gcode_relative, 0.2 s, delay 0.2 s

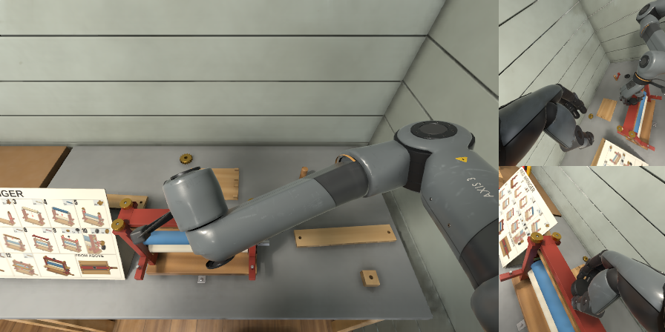R 388 141 296, 0 1 -100, 88 48 0, 30, tips 16 24 123, 26 71 124, 6 71 124, -14 43 57. L 375 349 609, 1 0 -100, -82 57 -1, 37, tips 17 -20 124, 26 -74 125, 6 -74 125, -13 -40 67. Base. Head 0 50. Camera 126 -1 771, 64 0 -77, 0 -100 0

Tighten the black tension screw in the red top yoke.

T1 G91 G1 X0.0 Y0.0 Z0.0 A0.0 B0.1 C-3.2 S15.4
T2 G91 G1 X0.0 Y0.0 Z0.0 A0.0 B0.0 C0.0 S37.4
